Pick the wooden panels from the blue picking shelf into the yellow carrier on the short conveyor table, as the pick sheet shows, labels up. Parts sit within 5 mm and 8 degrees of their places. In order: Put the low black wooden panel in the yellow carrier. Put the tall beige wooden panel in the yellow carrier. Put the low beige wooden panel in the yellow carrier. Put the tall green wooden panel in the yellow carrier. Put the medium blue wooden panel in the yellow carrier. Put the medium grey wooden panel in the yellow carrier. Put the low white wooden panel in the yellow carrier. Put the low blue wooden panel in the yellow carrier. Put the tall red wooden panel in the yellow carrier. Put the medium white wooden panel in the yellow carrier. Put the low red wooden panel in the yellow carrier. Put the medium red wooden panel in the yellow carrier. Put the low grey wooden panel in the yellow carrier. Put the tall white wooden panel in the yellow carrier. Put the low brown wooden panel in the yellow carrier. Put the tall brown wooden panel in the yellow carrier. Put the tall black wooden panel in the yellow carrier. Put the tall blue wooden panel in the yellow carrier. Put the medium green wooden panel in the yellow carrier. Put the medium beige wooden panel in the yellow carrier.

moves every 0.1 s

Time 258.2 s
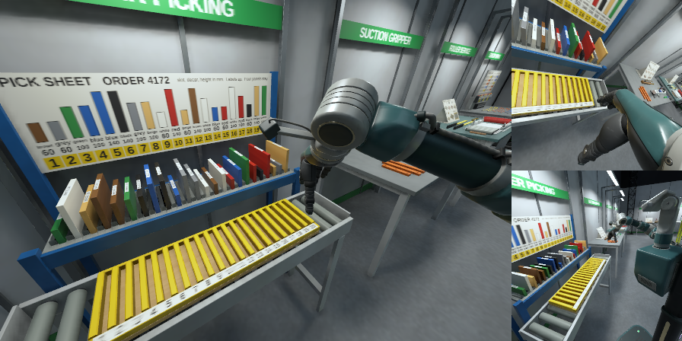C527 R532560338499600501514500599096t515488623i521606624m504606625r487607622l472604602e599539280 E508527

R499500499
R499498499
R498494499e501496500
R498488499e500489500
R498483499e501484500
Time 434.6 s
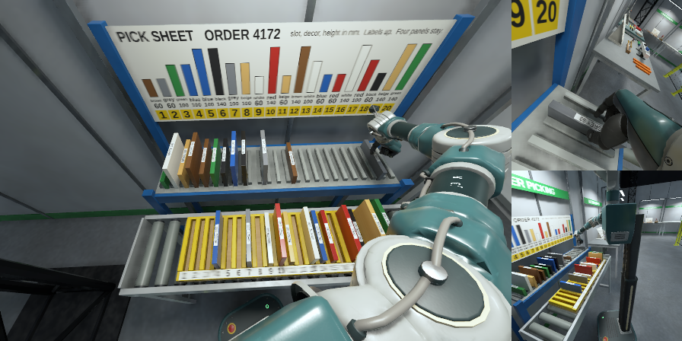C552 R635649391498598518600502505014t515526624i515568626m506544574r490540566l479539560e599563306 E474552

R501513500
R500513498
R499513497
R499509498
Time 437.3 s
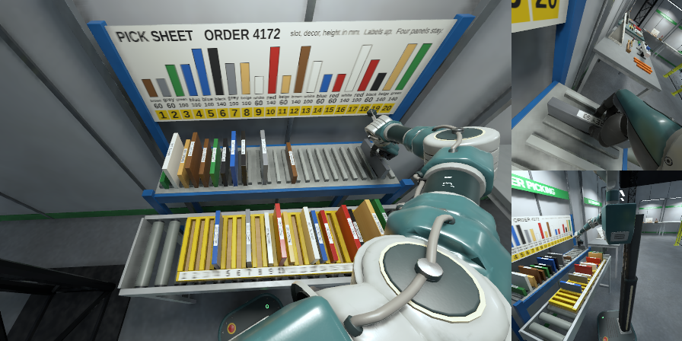C552 R635651390498598518600501504003t514533624i516559625m506544570r490540562l479540556e597565307 E474552

R484469480m500500497r500500497l500500498
R471477472t508538480m500500497r500500497l500500498
R462489465499500500500
R456498462498500500500m500500497r500501497l500501498
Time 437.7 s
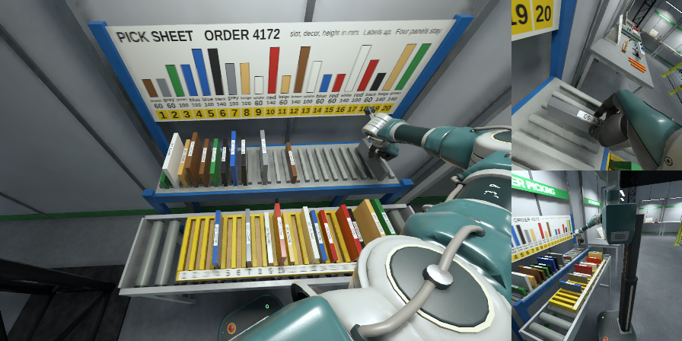C552 R623643379499598518600501504003t513533624i516559625m507544567r491540559l479540554e607558297 E474552

R454501461
R454500460498500500500m500500497l500501498
R454500460m500501498r499501499
R454500460
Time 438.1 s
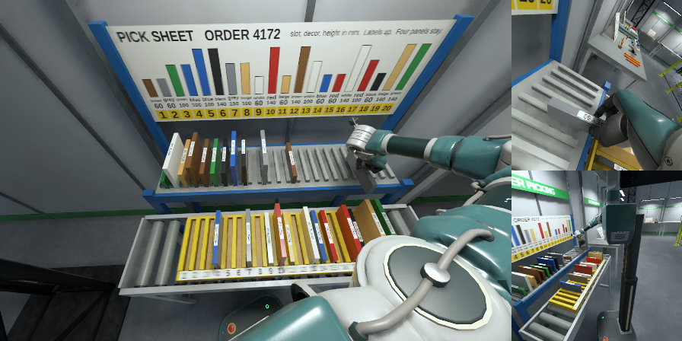C552 R605643364499599517600500505004t514533624i516559625m507545564r490541557l479541552e611555290 E474552

R454501460498500500500e503502494
R454500460t509538480m500500499r500501499l500501499
R455500460498500500500
R455500460
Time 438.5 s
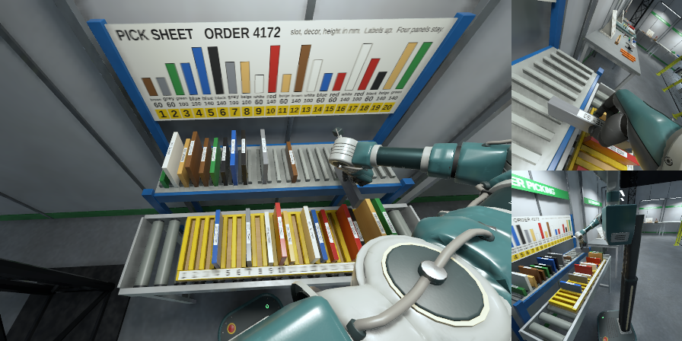C552 R588642349500599515600500505004t514533624i516559625m507545563r490542556l478542551e612554289 E474552

R454501460498500500500
R454500461
R454500461498500500500
R453500462498500500500e485510523
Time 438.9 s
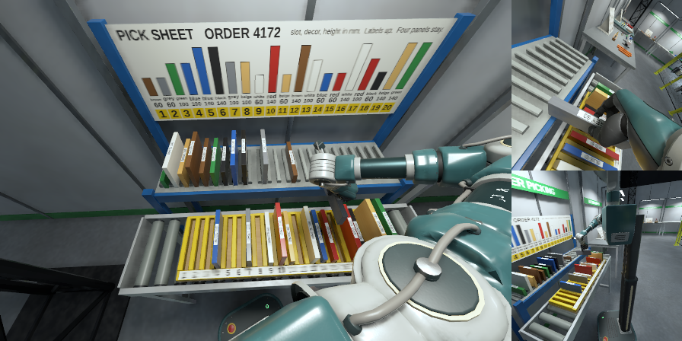C552 R569642334500599514600500505004t514533624i516559625m507545563r490542556l478542551e609557293 E474552

R451500465498500500500e479513528
R447499474498500500500e471516535
R444500483497500500500e464518539
R442500492496500500500e456517541
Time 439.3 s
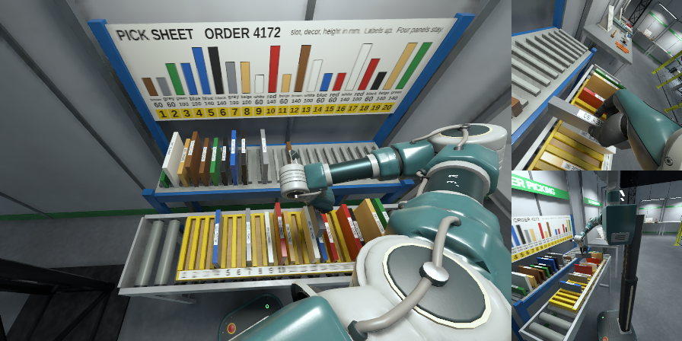C552 R548642324500599511600500505004t514533624i516559625m507545563r490542556l478542551e598563307 E474552

R441499496496500500500e451515539
R440499496e446509538
R441499496499500500500e439498537
R442499495e435489534
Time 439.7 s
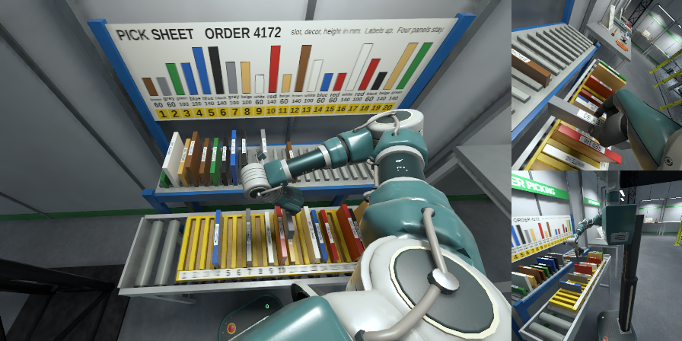C552 R525642323500600508600499505004t515533624i516559625m507545563r490542556l478542551e575567323 E474552

R442500494e432486528
R442503492e430487521
R443506490e437501512
R444507487
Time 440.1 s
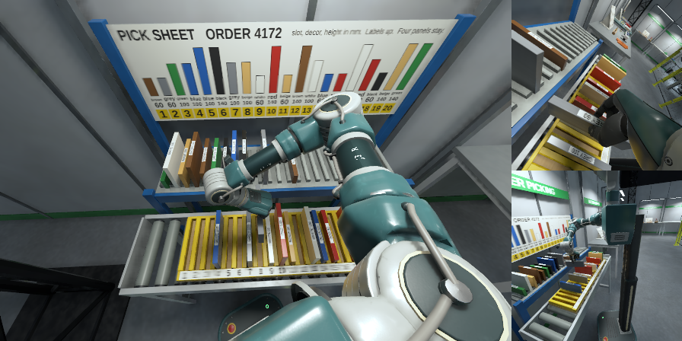C552 R502645320500600507600499504004t515533624i516559625m507545563r490542556l478542551e548564332 E474552

R445509485t509538480r500501500
R444508486
R443508486
R443508486
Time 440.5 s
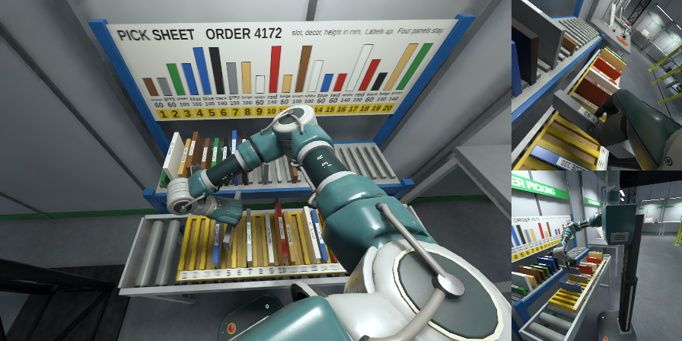C552 R479648314500600507600499504004t519533624i516559625m507545563r490543556l478542551e526571331 E474552

R443509486
R444511486t503538480i508464480
R446514486
R454522486
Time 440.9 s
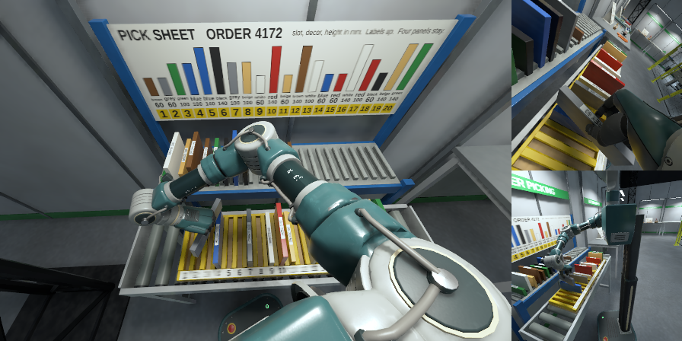C552 R457654309501600506600499504003t521534624i516559625m507545563r490543556l478542551e505576323 E474552

R464532487e467527473
R475537488t500537481i508463479e479537472
R483534489e488539473
R488526492e493532477
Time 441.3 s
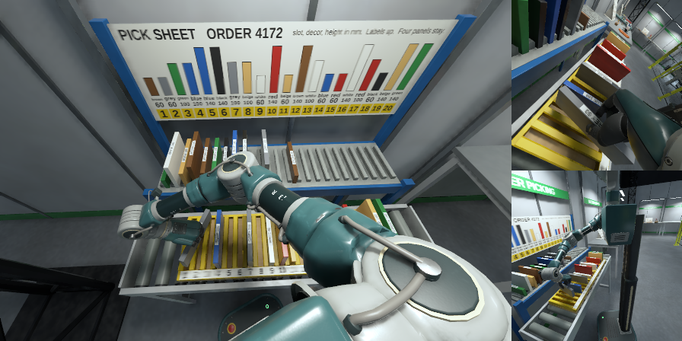C552 R447667305501600506600499504004t520534624i516559625m507545563r490543556l478542551e495589312 E474552

R491519494e495524481
R495511497e497515488
R498505498
Rt499537480i508462478
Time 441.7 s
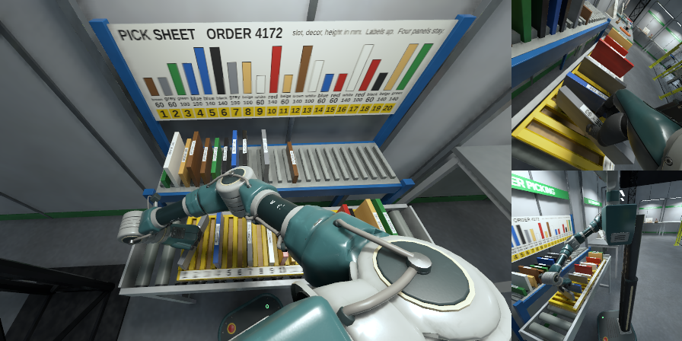C552 R445672304500600507600499504004t520534624i516559625m507545563r490543556l478542551e494596307 E474552

hold
hold
hold
hold
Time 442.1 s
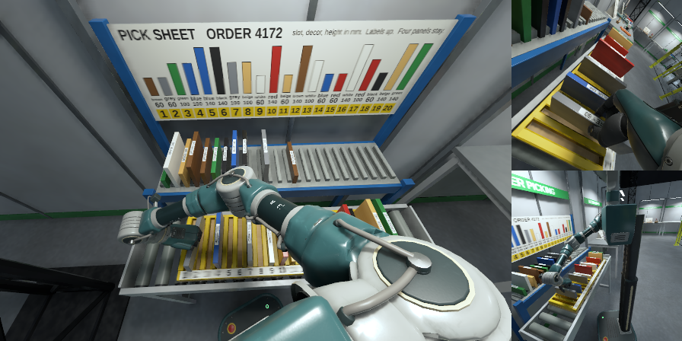C552 R445672304500600507600499504003t515534624i516560626m507545563r490543556l478542551e494596307 E474552

R501500500
R502501500
R502500500
hold
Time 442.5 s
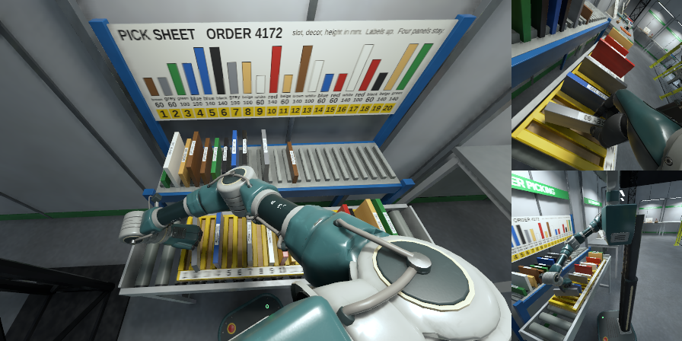C552 R446672304500600507600499504003t511535623i516560626m507545563r490543556l478542551e494596307 E474552

Rt510536482
hold
hold
R500500500501503499500
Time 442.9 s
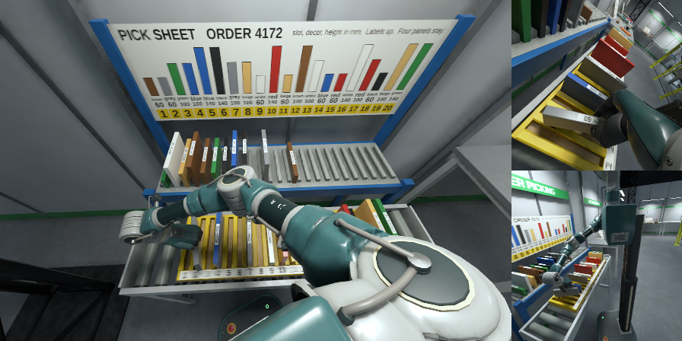C552 R446672304500600507600499504003t510535623i516560626m507545563r490543556l478542551e494596307 E474552

R500501500501507498500t512536482
R499502500500509498500
R499501500500509498500
R499501500500508498500
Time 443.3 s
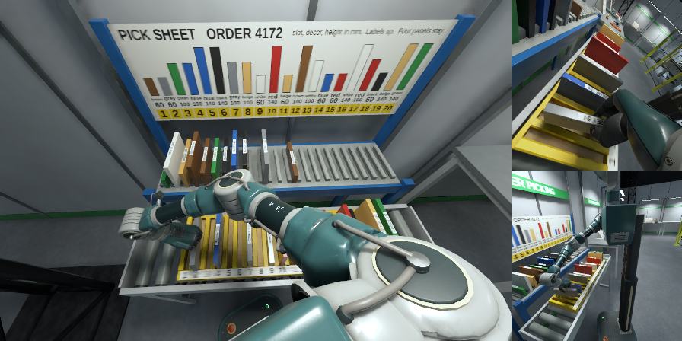C552 R446673305504600507600496492003t511534623i516560626m507545563r490543556l478542551e492597305 E474552

R500500500500507498500t512537481
R500501500500507499500
R500500500500506499500
R500500500500505499500
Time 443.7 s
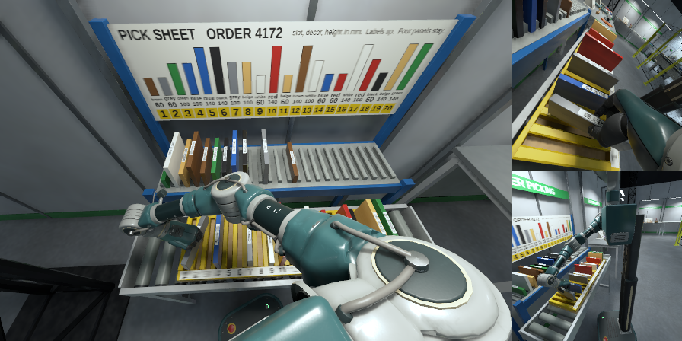C552 R446673305507600506598494483004t516534624i516560626m507545563r490543556l478542551e491597303 E474552

R500500500501504499500
hold
R500501499500502500500
R500508499
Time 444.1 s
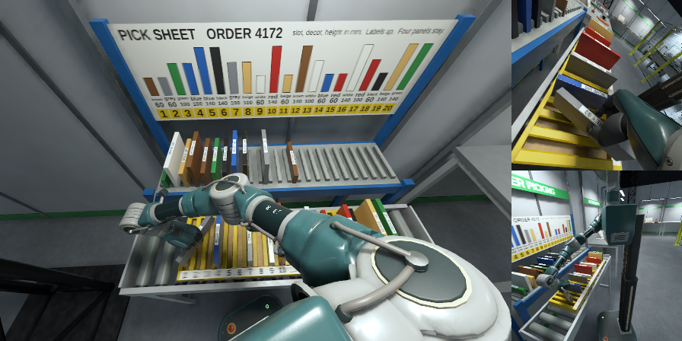C552 R446674305508600506598494479004t520534624i516559626m507545563r490543556l478542551e490597303 E474552

R500515499
R500513499t502537481i508463478
R500505499
hold
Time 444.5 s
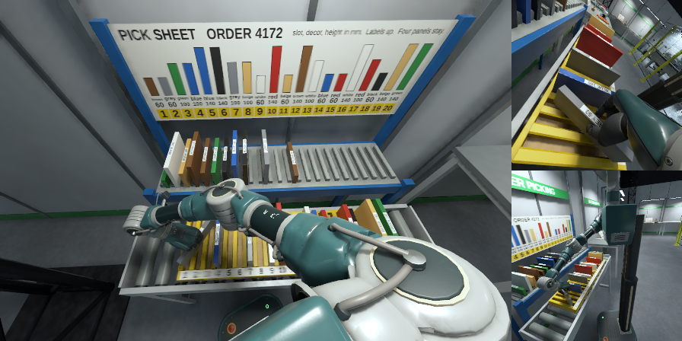C552 R446678305508600506598494479004t520534624i516559625m507545563r490543556l478542551e488599300 E474552

hold
hold
R500500499t500522492i504477491
Rt500502499i500498499
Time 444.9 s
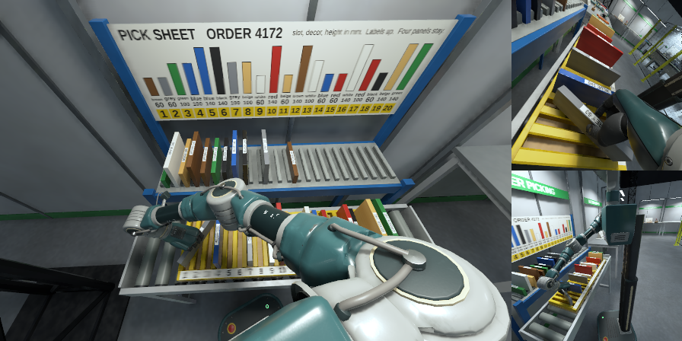C552 R445679305508600506598494479004t520533624i518560626m507545563r490543556l478542551e488599300 E474552

Rt500499500i499501500
Rt500498500i498501500
Rt500498500i499501500
Rt500498500i499502500
Rt498494500i499506499m500500502r500499502l500499501
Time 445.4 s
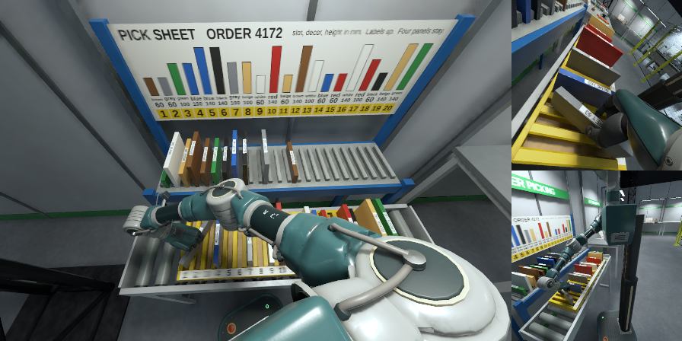C552 R445679305508600506598494479009t520530624i515563626m507545563r490543556l478542551e488599300 E474552

Rt497495500m500499507r500500504l501498505
Rt496497500i500504499m500500506r500499504l500498504
Ri500501500m500497506r500497505l501498504
Rm500498504r500497504l500499505
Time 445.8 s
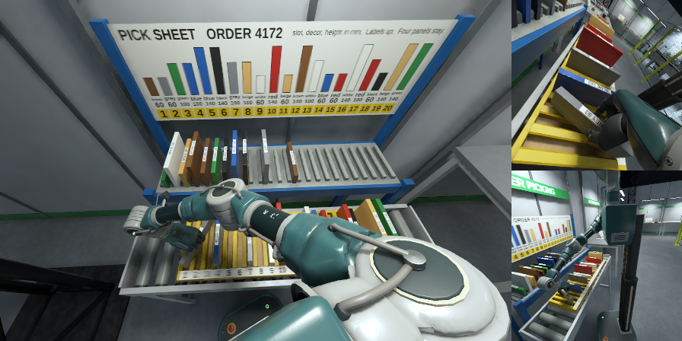C552 R445679305508600506598494479015t516526624i515568625m507544569r490542561l478540555e488599300 E474552

Rm500499504r500499504
R500499499r500501503
Rr500500502
R500499499502503500500m499501502r500500502
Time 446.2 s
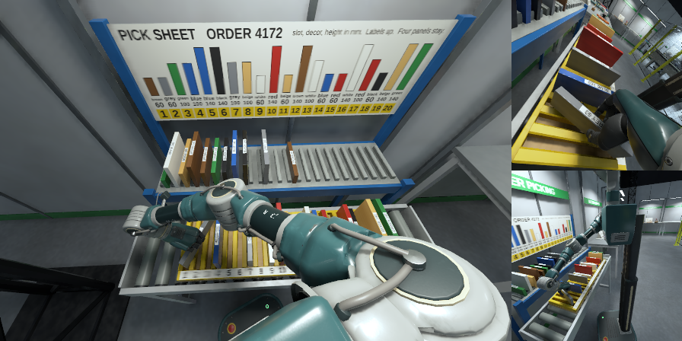C552 R445678305508600506598494479014t516526624i515568625m507543572r490541565l478539559e488599300 E474552

R501500499505510501500
R500500498507516502500
R500500499507519503500
R500500499506516503500
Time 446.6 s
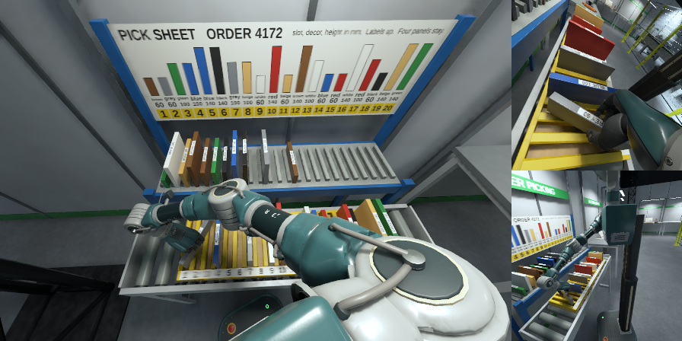C552 R445679306507599513592498461015t516526624i515568625m506543574r490540566l478539559e489599300 E474552

hold
hold
R500499499
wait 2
R501500500501496500500
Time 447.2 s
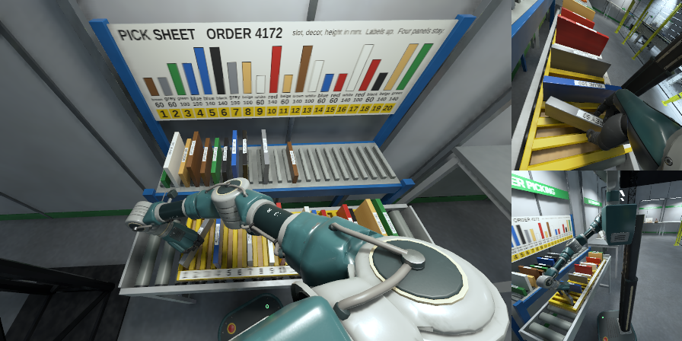C552 R445678306507599515589501454015t516526624i515568625m506543574r490540566l478539559e491600301 E474552

R501500500501491500500
R501499500500492500500
hold
hold
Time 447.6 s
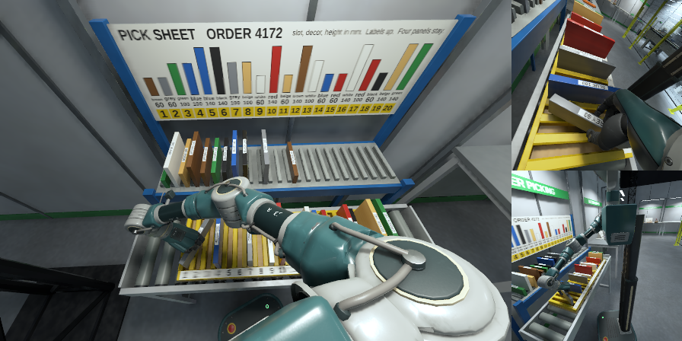C552 R445678306506599516593501462015t516526624i515568625m506543574r490540566l478539559e491599302 E474552

R500500499
hold
hold
Rt499504500i500495500
hold
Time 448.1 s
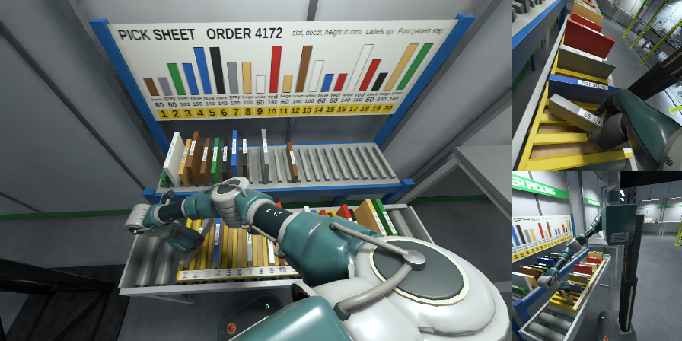C552 R445678306506599515593501462012t515528624i515566626m506543574r490540566l478539559e491599301 E474552

Rt499504500i500495500
Rt500504500i500495500
Rt500504500i500494500
Ri500494500
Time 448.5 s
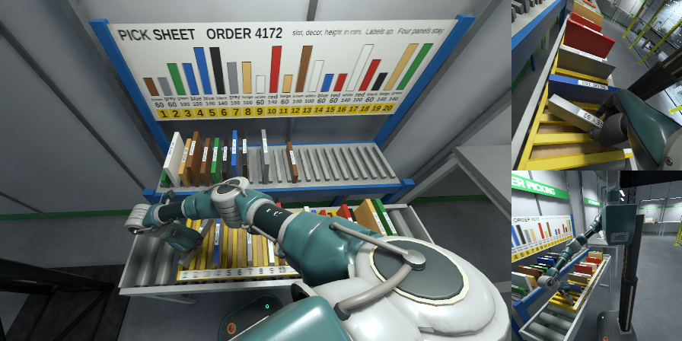C552 R445678306506599515593501462006t515531624i515562626m506543574r490540566l478539559e490599301 E474552

Rt500505499i501493498
Rt502520493i504479491m500500498r500500498l501500498
Rt504534484i507467482m500500497r500500497
Rt505539480i507464479l501501497
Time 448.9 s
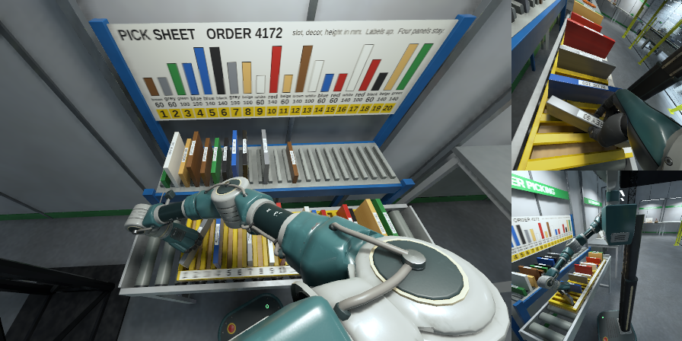C552 R445679306506599515593501462004t515533624i516559625m506544572r490540564l479539558e491599301 E474552

R501497498500498500500t505539480i507464479m500500497r500500497
R501491498499495500500m500500497r500500497l501500498
R501488498498491500500i507463479m500500497l500500498
R501489498497487500500m500500497r500500497l500500498
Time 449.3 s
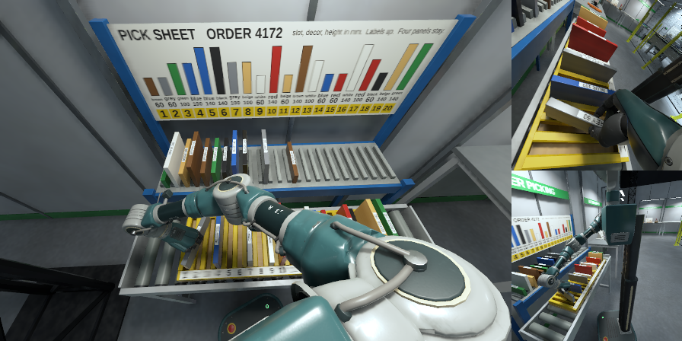C552 R445676306504599514596500470003t514534624i516559625m506544569r490540561l479540555e492598303 E474552

R501492498496483500500
R501493498496482500500t507537481m500500497r500500497l500501498
R502494497496483500500
R502495497496483500500m500500497r500501498l500501498
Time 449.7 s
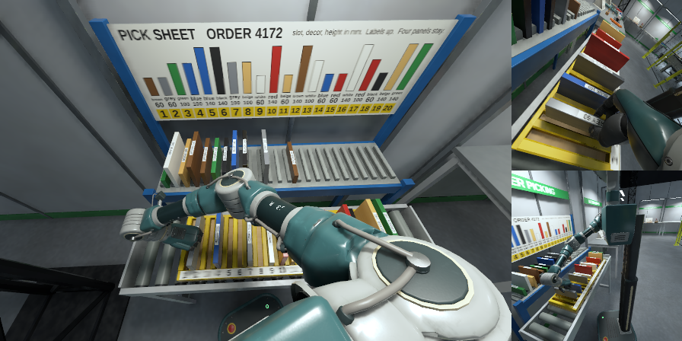C552 R446673305501600509600500494003t514534624i516560626m506544566r491540558l479541553e493596306 E474552

R501496498496486500500
Rm500501498r499501499l500501498
hold
R500499499m500501498r499501499
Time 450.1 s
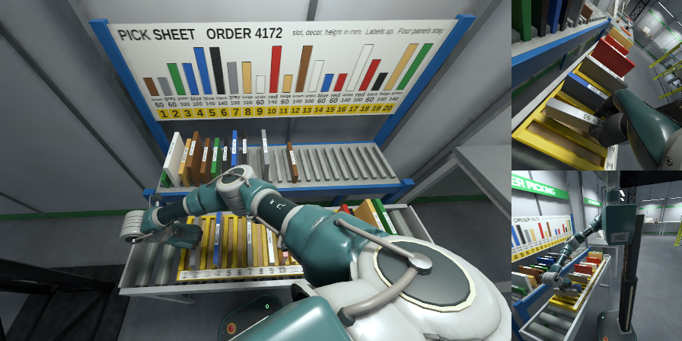C552 R446673305500600506600500504003t514534624i516560626m506545564r490541557l478542551e494595307 E474552

hold
hold
R500502499500503500500t508537480r500502499
R500505499500506500500
R500505499500506500500
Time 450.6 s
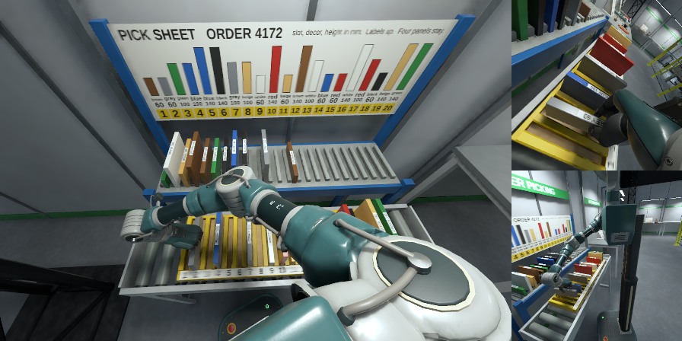C552 R446674305501600506600499500004t515534624i516560626m506545562r490543556l478542551e493596306 E474552

R500504499500505500500
R500508498
R500513498
R500511499501500501500
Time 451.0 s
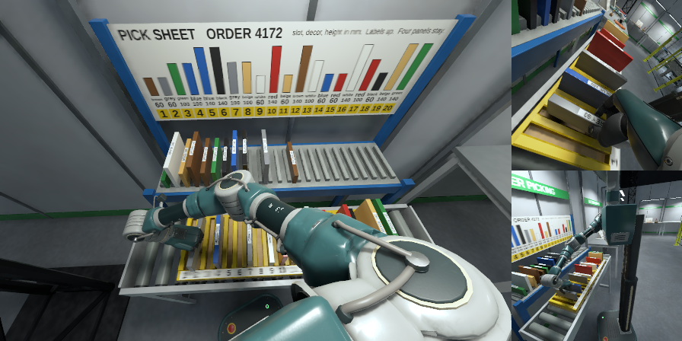C552 R446677304501600506600499496003t516534624i516560626m506545562r490543556l478542550e492598304 E474552

hold
hold
R501499499
hold
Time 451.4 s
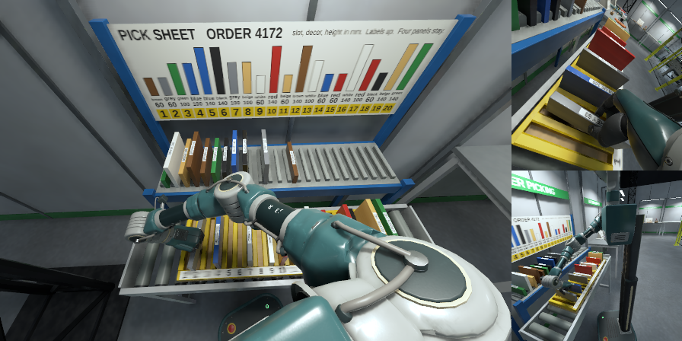C552 R446678305500600507600500495003t516534624i516560626m506545562r490543556l478542550e492598304 E474552

R500498499498499499500
R500494499495496498500
R500491500492494498500t506536482i508462478
R500491500492494498500
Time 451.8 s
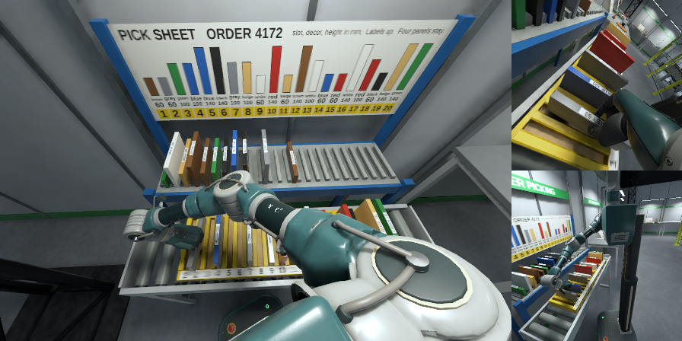C552 R446677304502600501600498500003t517534624i516560626m506545562r490543556l478542550e492597305 E474552

R500493500494496498500
R499495499496497498500
R500499499498498499500
R500506499t503536481
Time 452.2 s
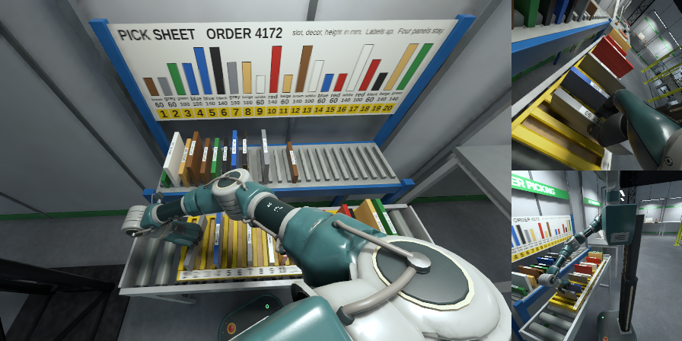C552 R445675304504600495600496505003t518534624i516560626m506545562r490543556l478542550e491596305 E474552

R501512499
R500514499
R500513502
R500511505t501536482
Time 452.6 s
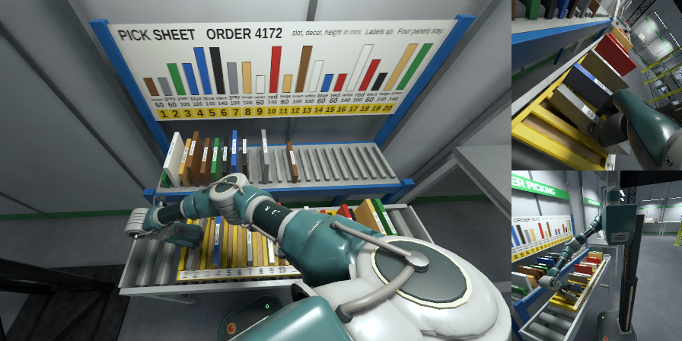C552 R445679305504600495600496505003t518535623i515560626m506545562r490543556l478542550e490598303 E474552

R500512510
R500511512
R500509510
R501509503502500500500e500508494
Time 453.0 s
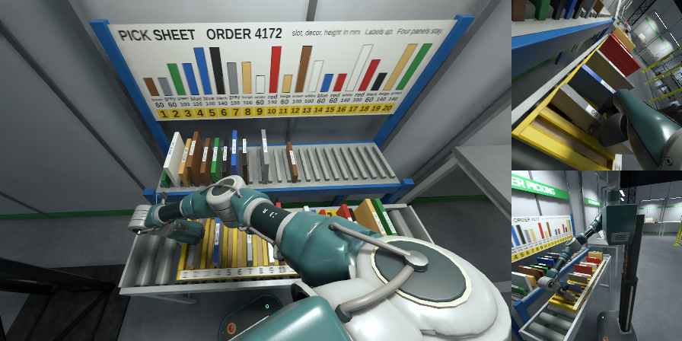C552 R445682309504600494600496505003t516535623i515561626m506545562r490543556l478542550e488598301 E474552

R501510497503500500500e502511492
R502511492504500501500e502513492
R502512490504500501500
hold
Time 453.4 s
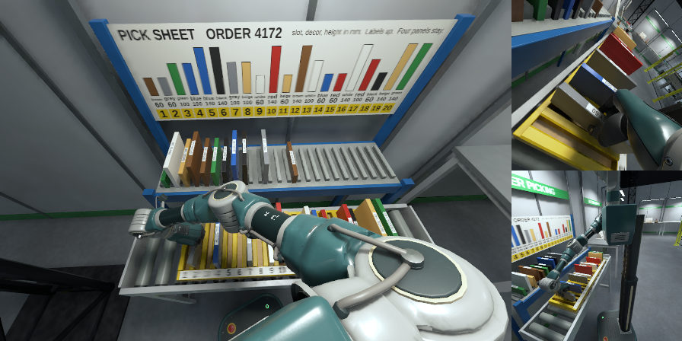C552 R445683308504600500600496505003t517534624i515560626m506545562r490543556l478542550e489601299 E474552

hold
hold
R501505497t502530487i506468484
R501502498500500500500t500512496i502487496
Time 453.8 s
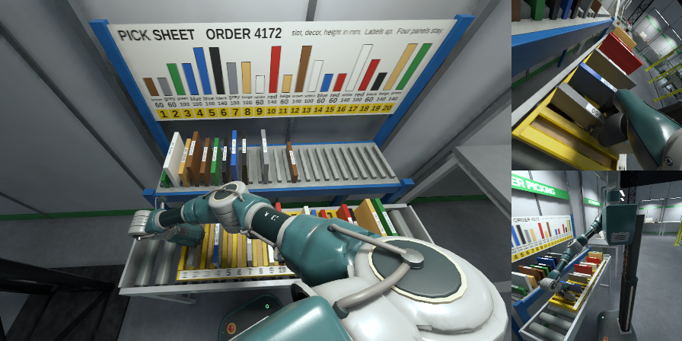C552 R445683308504600500600496505004t517534624i516560626m506545562r490543556l478542550e489601299 E474552

R501500499t500499500i500501500
R500499499t500499500
R500498498t500499500i500502500
R500496498501500500500t500498500i500501500
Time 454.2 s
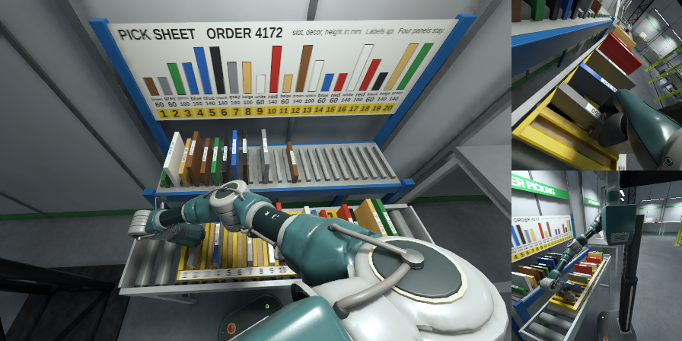C552 R445683307504600500600496505007t517532624i515563626m506545562r490543556l478542550e490601300 E474552

R501493498505503502500t500495500i500504500m500500501r500499501l500500501
R501491497510507504500t498494500i499505499m500500504r500498503l500499503
R501491497512508504500t498496500m500497506r500496505l501497504
R501493497510507503500i500502499m500500506r500498506l500499504
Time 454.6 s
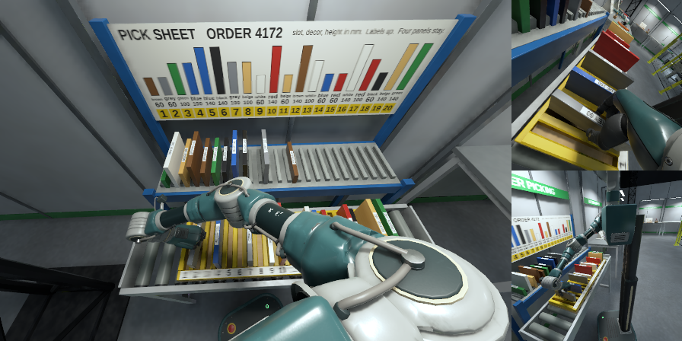C552 R445680307500599511600500498014t516526624i515567625m506544566r490541559l478540553e492600302 E474552

R500496497506504502500m500500503r500499504l500499503
Ri500499500m500500502l500500502
Rm500500502r500500502
Rm500500502r500500502l501500502
